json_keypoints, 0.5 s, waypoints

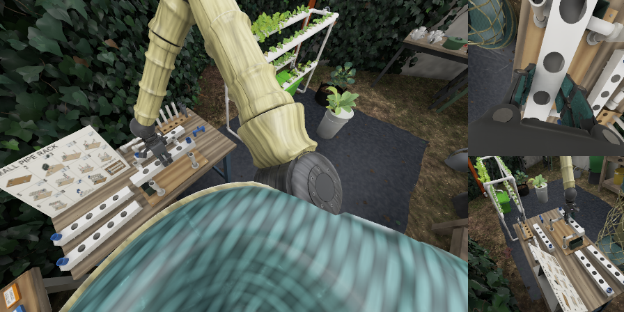R 642 -188 175, 0 0 -100, 99 -12 0, 46. Base. Camera 94 -58 853, 33 -44 -83, -80 -60 0
{"arm": {"points": [641.0, -187.8, 295.1, 609.1, -183.8, 175.0, 674.1, -191.9, 175.3]}, "base": [0.0, 0.0, 0.000]}

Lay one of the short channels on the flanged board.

{"arm": {"points": [640.2, -186.4, 273.5, 613.3, -183.2, 153.3, 668.5, -190.1, 153.7]}}
